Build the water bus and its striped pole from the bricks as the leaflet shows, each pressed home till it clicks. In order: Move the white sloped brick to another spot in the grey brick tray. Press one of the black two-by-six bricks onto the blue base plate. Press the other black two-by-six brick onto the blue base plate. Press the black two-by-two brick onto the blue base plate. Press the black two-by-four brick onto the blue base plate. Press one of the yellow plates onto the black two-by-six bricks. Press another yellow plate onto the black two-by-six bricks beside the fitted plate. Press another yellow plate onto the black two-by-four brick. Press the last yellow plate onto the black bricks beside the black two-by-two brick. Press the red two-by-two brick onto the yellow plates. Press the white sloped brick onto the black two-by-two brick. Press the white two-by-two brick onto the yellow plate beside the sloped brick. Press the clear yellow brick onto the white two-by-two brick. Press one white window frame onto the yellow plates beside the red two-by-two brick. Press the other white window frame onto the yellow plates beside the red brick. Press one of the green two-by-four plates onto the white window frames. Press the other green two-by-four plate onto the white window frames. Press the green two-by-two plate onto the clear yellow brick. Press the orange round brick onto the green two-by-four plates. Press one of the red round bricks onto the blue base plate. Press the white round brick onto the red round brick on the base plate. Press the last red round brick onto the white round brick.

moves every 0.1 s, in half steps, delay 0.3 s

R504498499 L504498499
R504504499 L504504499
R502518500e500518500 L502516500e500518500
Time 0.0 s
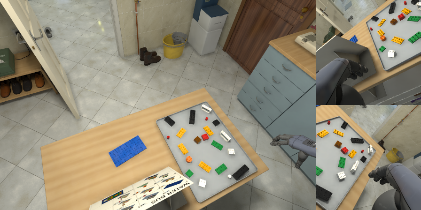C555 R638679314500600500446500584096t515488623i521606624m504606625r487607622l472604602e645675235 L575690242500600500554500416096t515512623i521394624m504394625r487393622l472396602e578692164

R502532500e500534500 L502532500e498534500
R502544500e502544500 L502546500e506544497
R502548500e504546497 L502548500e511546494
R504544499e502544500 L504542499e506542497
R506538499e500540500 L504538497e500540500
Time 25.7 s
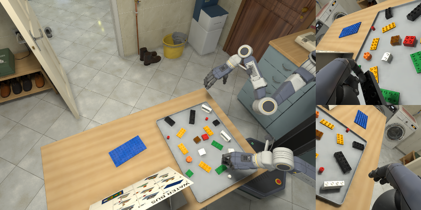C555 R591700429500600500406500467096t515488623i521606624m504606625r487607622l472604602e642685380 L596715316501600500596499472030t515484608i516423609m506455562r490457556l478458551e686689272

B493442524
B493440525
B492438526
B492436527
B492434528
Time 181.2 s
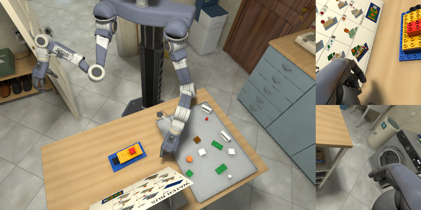C555 R349700421500600500465500406096t515488623i521606624m504606625r487607622l472604602e417685429 L519730336500600500541500591024t516480607i516425607m506457574r490460566l479461559e552712425

L593504507500462498500e511504516
L593502507500462500500e508502513
L593502505500462500500e508500509
L588506504500464500500e507498507
L580508505500468500500
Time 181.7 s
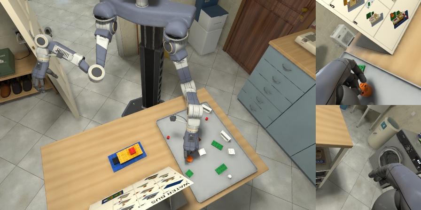C555 R349700421500600500465500406096t515488623i521606624m504606625r487607622l472604602e417685429 L545731337500600500505500600024t516480607i516425607m506457574r490460566l479461559e554715432

L566512506500474498500
L552520504500480498500
L533522504500486500500
L515518503
L502512502
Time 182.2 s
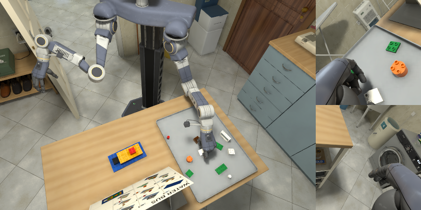C555 R349700421500600500465500406096t515488623i521606624m504606625r487607622l472604602e417685429 L567734338500600500475500597024t516480607i516425607m506457574r490460566l479461559e555715434

hold
hold
hold
L500498502
L500500502
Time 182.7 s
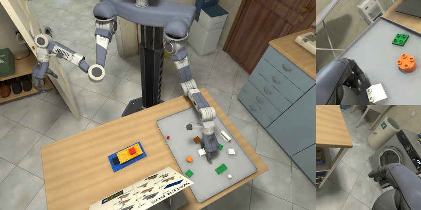C555 R349700421500600500465500406096t515488623i521606624m504606625r487607622l472604602e417685429 L570738338500600500471500596024t516480607i516425607m506457574r490460566l479461559e555716435

L500506502500498500500
L499512504
L498516502
L500516502
L498512502
L498506502
L500502502
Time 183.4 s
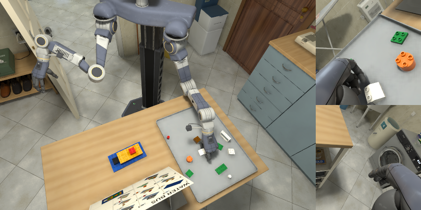C555 R349700421500600500465500406096t515488623i521606624m504606625r487607622l472604602e417685429 L570741338500600500470500595024t516480607i516425607m506457574r490460566l479461559e554716436

hold
hold
hold
Lt501496500i501505501
hold
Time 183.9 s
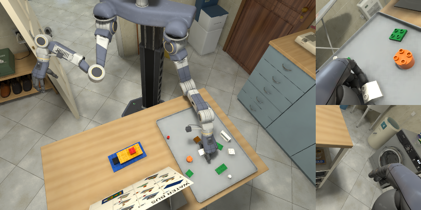C555 R349700421500600500465500406096t515488623i521606624m504606625r487607622l472604602e417685429 L570743338500600500470500595024t516480607i516425607m506457574r490460566l479461559e553717437

Li501505500
Lt500497500i500505500
Li500505500
Lt500502500i500501500
Lt500495498i501506497m500500499r500500498l500500499
Lt501487495i502512493m500500497r500500497l500500497
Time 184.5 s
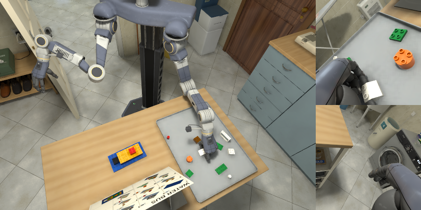C555 R349700421500600500465500406096t515488623i521606624m504606625r487607622l472604602e417685429 L570743338500600500470500595016t517476607i517432608m506457574r490460566l479461559e553717437

Lt502482493i503516491l501500497
Lm500500497r500500497
L498494502t502481492i504518491m500500497r500500497l501499498
L498486502m500500497l501500498
L492474501m500500497r500500497l500500498
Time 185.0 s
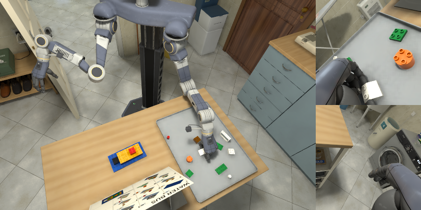C555 R349700421500600500465500406096t515488623i521606624m504606625r487607622l472604602e417685429 L570743338500600500470500595015t517475606i517433607m506457571r490460563l479461557e553717437

L478464500m500500497l500500498
L455462496500498500500i499519490m500500497r499500497l500500498
L428468493500496500500
L409476491500496500500m500500497r500499498l500499498e490496478
L396484489500496500500e487496474
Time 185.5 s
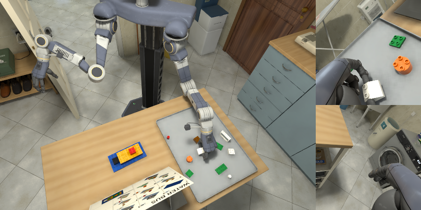C555 R349700421500600500465500406096t515488623i521606624m504606625r487607622l472604602e417685429 L567737338500600500470500595014t518474606i522433608m506457567r491460559l479460554e554716435

L392488488500494500500e480494469
L390488488t502482492m500498499r499499499l500499499e477492464
L392488488500496500500e476488458
L392490490500494500500e473486454
L392490490500494500500r500498499
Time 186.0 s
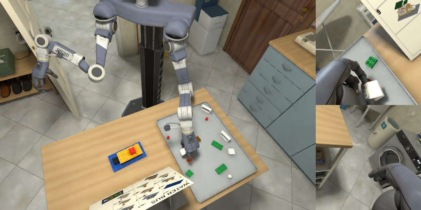C555 R349700421500600500465500406096t515488623i521606624m504606625r487607622l472604602e417685429 L540732335500600500466500594014t517474607i519433608m506457563r491459557l479459552e550715429

L392488488500496500500
L392488488500496502500
L392490490500494502500
L394490489498494500500
L392488490498496500500e442462450
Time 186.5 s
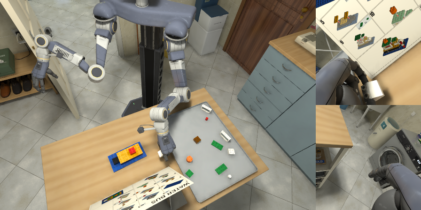C555 R349700421500600500465500406096t515488623i521606624m504606625r487607622l472604602e417685429 L510729331500600500461500592015t518474607i519433608m506455563r490457556l478459551e541711416

L392488488500496500500
L394488487500494500500
L394490489
L399492491500496500500
L409498491500496502500
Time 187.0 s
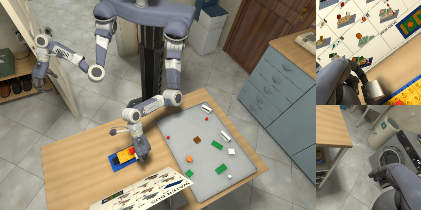C555 R349700421500600500465500406096t515488623i521606624m504606625r487607622l472604602e417685429 L480727327500600500456500590015t518474607i519433608m506455563r490457556l478459551e525702403

L421508492498496502500
L444522496
L471532497
L492532500
L500522500
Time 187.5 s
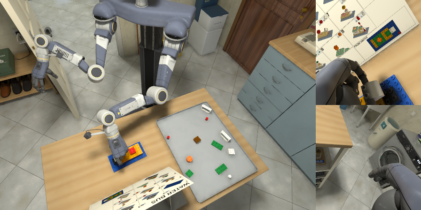C555 R348700421500600500465500406096t515488623i521606624m504606625r487607622l472604602e417685429 L454727324500600500453500588015t518475607i519433608m506455563r490457556l478459551e504690398

L502512502
hold
hold
hold
hold
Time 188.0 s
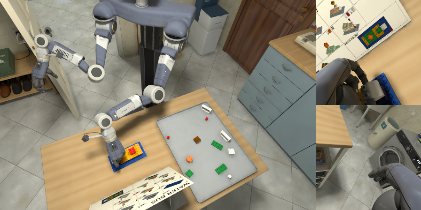C555 R348700421500600500465500406096t515488623i521606624m504606625r487607622l472604602e417685429 L451734324500600500453500588015t518475607i519433608m506455563r490457556l478459551e500689399

hold
L504498501
hold
L505498503
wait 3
Lt503482492i502519490
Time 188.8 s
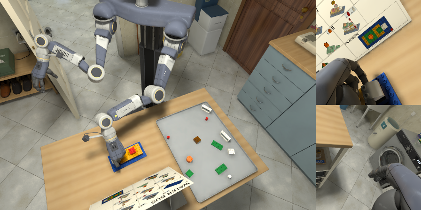C555 R348700421500600500465500406096t515488623i521606624m504606625r487607622l472604602e417685429 L452734324500600500453500588015t518475607i519433608m506455563r490457556l478459551e500689399

hold
hold
L505500503500498502500
L505502505499498506500
L505506505
L505508503
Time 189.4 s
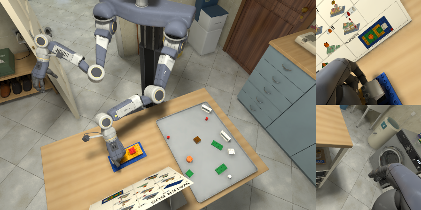C555 R348700421500600500465500406096t515488623i521606624m504606625r487607622l472604602e417685429 L452734324500600500453500588016t520475607i517433608m506455563r490457556l478459551e500689399

L502508502
L503508504
L503512504
L505516503502500500500
L505524505506500497500
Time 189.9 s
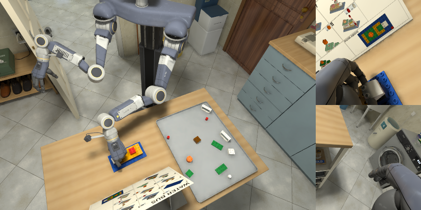C555 R348700421500600500465500406096t515488623i521606624m504606625r487607622l472604602e417685429 L452736324497600499452499588016t520475607i517433608m506455563r490457556l478459551e502691400

L505528505509500496500t499482492
L505528505502500500500
L505526505493500503500
L505514503496500503500
L503502504504500499500e501492494
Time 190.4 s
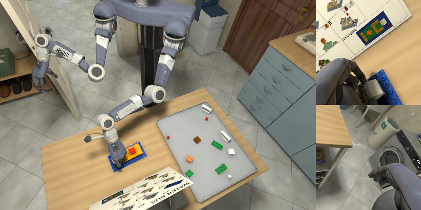C555 R348699421500600500465500406096t515488623i521606624m504606625r487607622l472604602e417685429 L452737325498600501452498588016t521475606i517433607m506455563r490457556l478459551e500690400

L502502502
L503502504
hold
hold
L505496503500508500500
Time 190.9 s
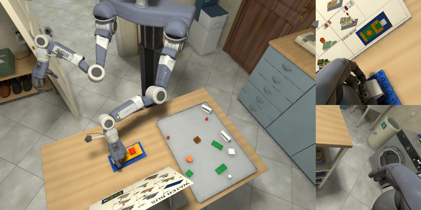C555 R348700420500600500465500406096t515488623i521606624m504606625r487607622l472604602e417685429 L452737324497600499452499588016t520475606i517433607m506455563r490457556l478459551e502691400

L502490502498516500500
L502492502498512500500
L502500502
L502512502
L503520504502500500500
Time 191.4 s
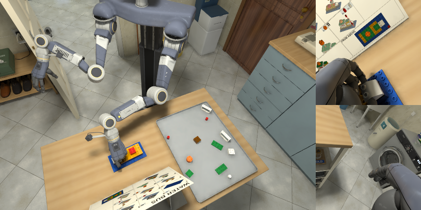C555 R348700421500600500465500406096t515488623i521606624m504606625r487607622l472604602e417685429 L452737325497600499458500591016t520475607i517433608m506455563r490457556l478459551e504693400

L503520504506500497500
L503526506507500497500
L503522506500500502500
L503520506495500505500
L503510504
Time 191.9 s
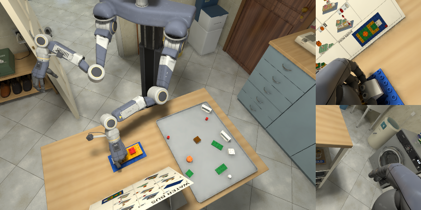C555 R349699421500600500465500406096t515488623i521606624m504606625r487607622l472604602e417685429 L453738325498600500459499591016t520475606i517433607m506455563r490457556l478459551e504693400

L503500504502500500500
L502500502504498497500
hold
L503500504500500500500
hold
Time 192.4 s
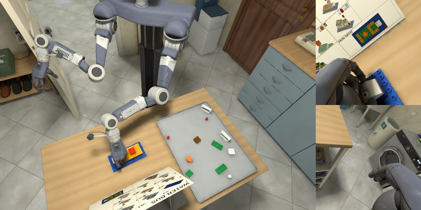C555 R348700421500600500465500406096t515488623i521606624m504606625r487607622l472604602e417685429 L453738325496600498460500591016t520475606i517433608m506455563r490457556l478459551e505694401

hold
L503506504503500495500
L503514504506498491500
L503522504508498490500
L503526506509500494500
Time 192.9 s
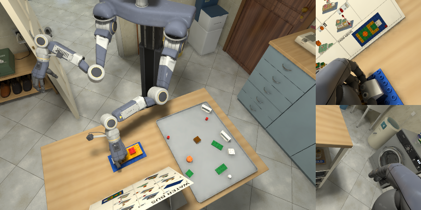C555 R348700421500600500465500406096t515488623i521606624m504606625r487607622l472604602e417685429 L453738325496600499459499591016t519475606i517433608m506455563r490457556l478459551e505694400

L505528505502500500500
L505524505495500505500
L505512503
L502502502502498500500
L502500502
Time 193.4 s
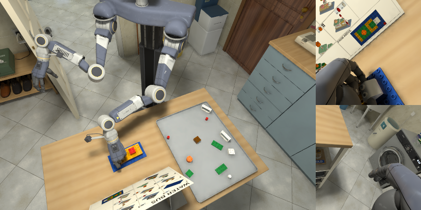C555 R348700421500600500465500406096t515488623i521606624m504606625r487607622l472604602e417685429 L452739325501600502459499591016t519475605i517432607m506455563r490457556l478459551e502691400

L502500502
hold
hold
Lt500486495i503515494
Lt500495498i501505498
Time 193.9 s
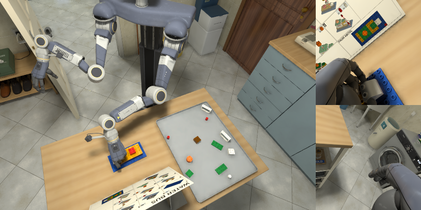C555 R348700421500600500465500406096t515488623i521606624m504606625r487607622l472604602e417685429 L452739325500600501458499591016t519475606i517433608m506455563r490457556l478459551e503692400

Lt500501500i500499500
Lt499502500i499498500
Lt499504501i499497500
Lt499505501i499496500
Lt498504500i499495500m500501505r500502504l500500503
Lm500502507l500501503
Lm500502507r500502507l501502506
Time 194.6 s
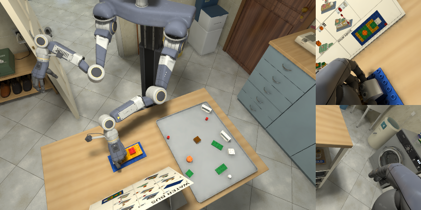C555 R348700421500600500465500406096t515488623i521606624m504606625r487607622l472604602e417685429 L453739325500600501458499591020t519478607i517430608m506455563r490457556l478459551e503692400

Lt499500500m500500506r500500504l500501503
Lm500500504r500500504
L502494502m500500503r500500502l500500502
L502490502m500500502r500500502
L502482502r500500502
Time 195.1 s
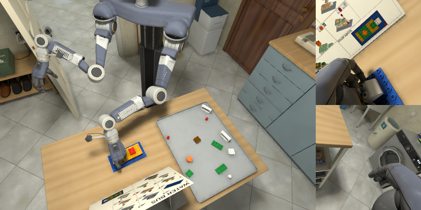C555 R348700421500600500465500406096t515488623i521606624m504606625r487607622l472604602e417685429 L453739325500600501458499591024t517481607i516426608m506457572r490459563l478460556e503692400

L503476504l501500501
L503478504r500501501l501500501
L500484502
L500490502l500501501
hold
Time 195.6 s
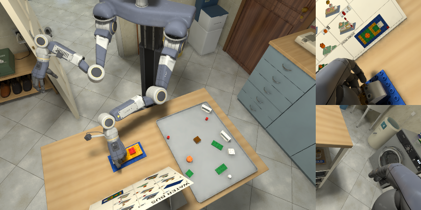C555 R348700421500600500465500406096t515488623i521606624m504606625r487607622l472604602e417685429 L453735325500600501458499591024t516481607i516426608m506457574r490459566l479460558e503692399

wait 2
L502490502t500496500i500505500
L507480503
L527474503500502500500i501505500
L554476506500506500500i501505500
L581486509500508500500t501497500e570532505
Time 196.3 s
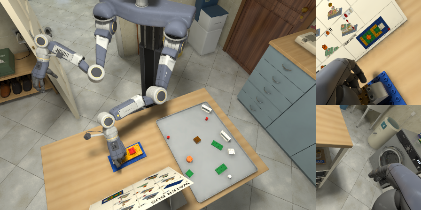C555 R348700421500600500465500406096t515488623i521606624m504606625r487607622l472604602e417685429 L453733325500600501458499591023t516480607i516427608m506457574r490460566l479461559e503691399

L600496512500508500500e582538513
L606502513500508500500t501497500
L608504512500510500500t500500499i500501500
L606504511500510498500t500497498i501505498m500500499r500500499l500499499
L606504511500510498500t500498500i499500500m500499500r500499500l500499500
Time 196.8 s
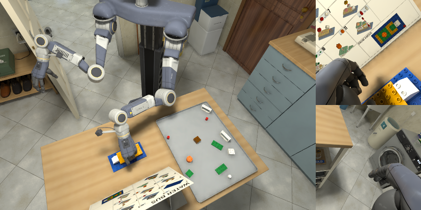C555 R348700421500600500465500406096t515488623i521606624m504606625r487607622l472604602e417685429 L469728326500600500463500593014t517475607i518434608m506457574r490460566l479461559e518698400

L606504511500510500500t500497500i500503499m500500499
L606504513500508500500t500500501i499498501m500500501r500500501e554522541
L606504513500508500500
L606502511500510500500
L604502511500510500500i500499500
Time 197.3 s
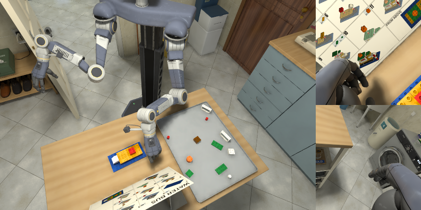C555 R348700421500600500465500406096t515488623i521606624m504606625r487607622l472604602e417685429 L498730329500600500472500596010t517472606i518436607m506456574r490459566l478460559e536709412

L606504513500510498500
L606504513500510498500
L606504511500508500500e532502529
L604504511500510500500e533498524
L604502513500510500500e530498521
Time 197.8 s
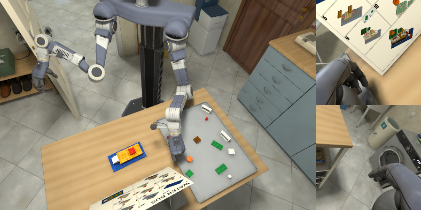C555 R349700421500600500465500406096t515488623i521606624m504606625r487607622l472604602e417685429 L528731332500600500481500598011t517472606i518435608m506456575r490460566l478460559e548714424

L606502513500510500500e529494515
L606502513500510498500e530490511
L604502511500508498500e532486508
L604504513500508500500
L606502513498510500500
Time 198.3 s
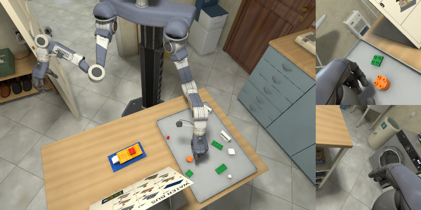C555 R349700421500600500465500406096t515488623i521606624m504606625r487607622l472604602e417685429 L557732334500600500490500600011t517472606i518434608m506456575r490460566l478460559e556714431

L604502513498510500500
L602502511500510500500
L600504512500510498500
L590508512500508498500
L573512511500506500500
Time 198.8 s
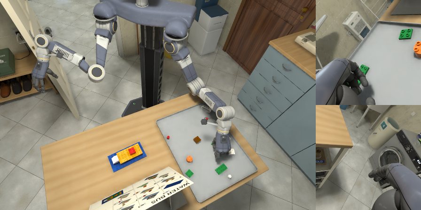C555 R349700421500600500465500406096t515488623i521606624m504606625r487607622l472604602e417685429 L586733337500600499499501600011t517472606i518434608m506456575r490460566l478460559e565709432

L552520506
L533526504498502498500
L513522504
L503514504
hold
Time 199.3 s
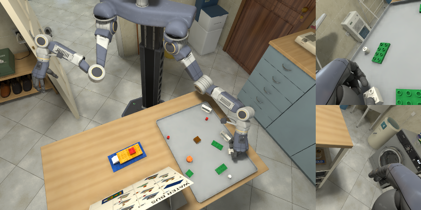C555 R349700421500600500465500406096t515488623i521606624m504606625r487607622l472604602e417685429 L609737339500600499506501600011t517472606i518434608m506456575r490460566l478460559e573701429

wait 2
Lt500496500i500504500
Lt500495500
Li500504500
L498504502t500498499i500502499m500500499r500500499
Lt501496498i501505498m500500497r500500497l501500498
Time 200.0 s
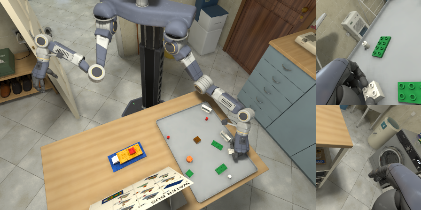C555 R349700421500600500465500406096t515488623i521606624m504606625r487607622l472604602e418685429 L611740339500600498507502600010t517471606i518435607m506456575r490460566l478460559e573701429

Lt501493497i501507497
Lm500500497r500500497l501500497
Lm500500497r500500497
L498502502m500500497r500500497l500500498
L498496502m500500497r500500497l500500498
L496486503
L486472503500504500500m500500497r500500497l500499498
L468462502500506500500t500497499i500503499m500500497l500499498e505498503
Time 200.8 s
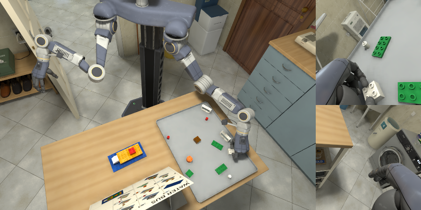C555 R349700421500600500465500406096t515488623i521606624m504606625r487607622l472604602e418685429 L611740339501600498507502600010t517471606i518436607m506456569r490460562l479460556e573701429

L443464499500510500500t500498499i500502499r500499498
L420474495500516500500m500499499
L403484492500520500500r499498500
L395488493500520500500m500500501
L393490494500520500500
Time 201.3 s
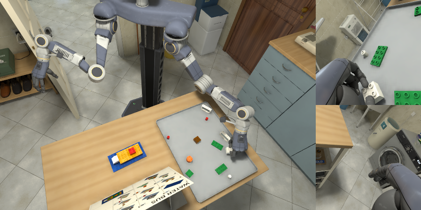C555 R349699421500600500465500406096t515488623i521606624m504606625r487607622l472604602e417685429 L604734339501600499511501599007t518469606i518437607m506456565r490460558l479459553e573701430

L393490494500520502500
L393490494500522502500e482510493
L393490494500522500500e484508491
L393490494500520500500l500500501e481506487
L393490494500520502500
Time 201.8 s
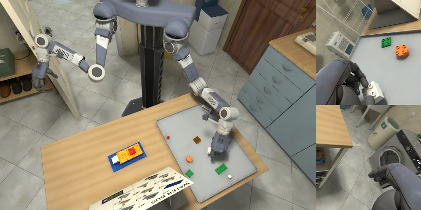C555 R349700421500600500465500406096t515488623i521606624m504606625r487607622l472604602e418685429 L576731336500600499530501595007t518469606i518437607m506456566r490458558l478459553e566707430

L395490493500522502500
L395490493500522500500
L393490494500520500500t500497499i501503499
L393490494500520500500
L395490493498520500500
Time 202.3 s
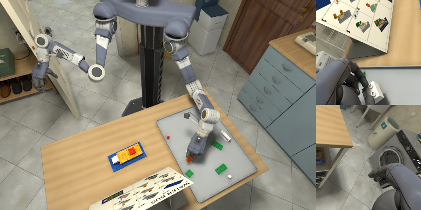C555 R349700421500600500465500406096t515488623i521606624m504606625r487607622l472604602e417685429 L546728334500600499549501587007t518469606i518437607m506456566r490458558l478459553e561709426

L395490493498520502500e481486465
L395490493500522502500
L395490493500522500500
L393490494500520500500
L395490493498520500500
